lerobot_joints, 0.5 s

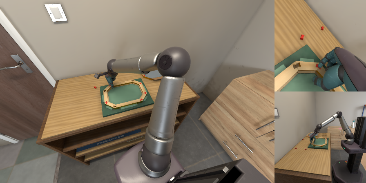R joints 41 33 53 96 -42 34 24, 601 7 67, -7 0 -100, 99 9 -7, 14, tips 15 26 125, 15 68 125, 7 44 72, -10 41 65, -22 40 58. Torso joints 537. Base. Camera 11 114 603, 59 -34 -73, -49 -87 0
{"j1.pos": 41.3, "j2.pos": 32.6, "j3.pos": 53.1, "j4.pos": 96.4, "j5.pos": -42.2, "j6.pos": 33.8, "j7.pos": 23.8, "grip.pos": 15, "thumb_x.pos": 15.5, "thumb_y.pos": 26.3, "thumb_z.pos": 124.5, "index_x.pos": 15.3, "index_y.pos": 68.0, "index_z.pos": 125.5, "middle_x.pos": 6.6, "middle_y.pos": 43.6, "middle_z.pos": 72.4, "ring_x.pos": -10.2, "ring_y.pos": 40.9, "ring_z.pos": 64.8, "little_x.pos": -21.9, "little_y.pos": 39.7, "little_z.pos": 58.1, "t1.pos": 537.5, "forward.pos": 0.0, "left.pos": 0.0, "turn_left.pos": 0.0}

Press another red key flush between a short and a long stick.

{"j1.pos": 41.7, "j2.pos": 33.5, "j3.pos": 55.6, "j4.pos": 92.5, "j5.pos": -41.5, "j6.pos": 37.9, "j7.pos": 22.0, "grip.pos": 15, "thumb_x.pos": 15.4, "thumb_y.pos": 26.5, "thumb_z.pos": 124.5, "index_x.pos": 15.2, "index_y.pos": 68.2, "index_z.pos": 125.1, "middle_x.pos": 6.6, "middle_y.pos": 43.6, "middle_z.pos": 74.1, "ring_x.pos": -10.2, "ring_y.pos": 39.9, "ring_z.pos": 66.1, "little_x.pos": -21.4, "little_y.pos": 38.6, "little_z.pos": 59.7, "t1.pos": 536.5, "forward.pos": 0.1, "left.pos": 0.2, "turn_left.pos": 0.0}
